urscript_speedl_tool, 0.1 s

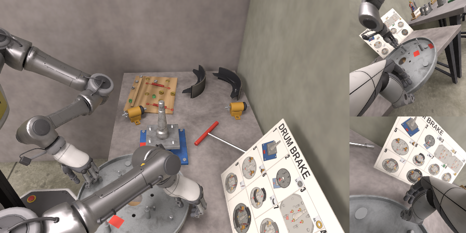R 44 743 438, 0 100 0, 97 0 -23, 26, tips 15 30 134, 24 72 136, 6 72 135, -11 72 131. L -308 744 523, 0 100 0, -97 0 23, 25, tips 15 -30 134, 25 -71 136, 6 -72 135, -11 -72 131. Base. Camera 804, 0 65 76, 100 0 0

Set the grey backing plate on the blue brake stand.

speedl(in_tool([-0.001, 0.001, 0.029, 0.00, 0.00, 0.00]), a=5) # right
rq_move(192) # right
set_thumb([0.000, 0.000, 0.000]) # right
set_index([0.000, 0.000, 0.000]) # right
set_middle([0.000, 0.000, 0.000]) # right
set_ring([0.000, 0.000, 0.000]) # right
speedl(in_tool([0.000, -0.004, 0.034, 0.00, 0.00, 0.00]), a=5) # left
rq_move(192) # left
set_thumb([0.000, 0.000, 0.000]) # left
set_index([0.000, 0.000, 0.000]) # left
set_middle([0.000, 0.000, 0.000]) # left
set_ring([0.000, 0.000, 0.000]) # left
set_base([0.000, 0.000, 0.00])
